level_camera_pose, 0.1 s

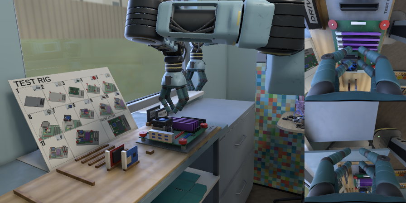R 195 205 1174, -8 99 -11, 81 0 -58, 17, tips 19 -17 131, 19 16 132, -19 17 131, -19 -17 131. L 69 224 878, -1 100 1, 83 2 -55, 12, tips 19 14 131, 19 -14 131, -19 -14 131, -19 14 131. Base. Camera 342, -1 22 98, 100 5 0
R549551543492599489581500442017t500500500i500500500m500500500r500500500 L517556469499600501583502445012t500500500i500500500m500500500r500500500 B500500500

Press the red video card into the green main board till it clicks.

R549552544492599489581500442017t500501501i500500499 L506556457499600500583501444015t500501500i500498500m500498500r500502500
